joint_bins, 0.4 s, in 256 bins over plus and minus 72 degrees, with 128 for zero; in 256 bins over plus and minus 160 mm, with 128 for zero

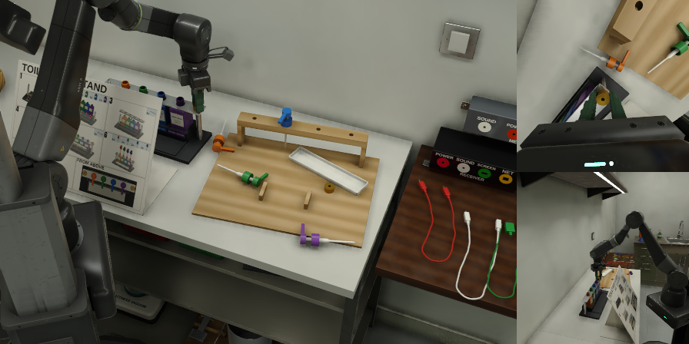R joints 43 46 78 0 56 42, 414 -420 980, 0 0 -100, -100 -9 0, 23. Torso joints 533. Base. Camera -1065 -189 2095, 71 -19 -67, -25 -97 1

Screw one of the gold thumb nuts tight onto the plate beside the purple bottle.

128 128 128 128 128 131 91 128 128 128 128
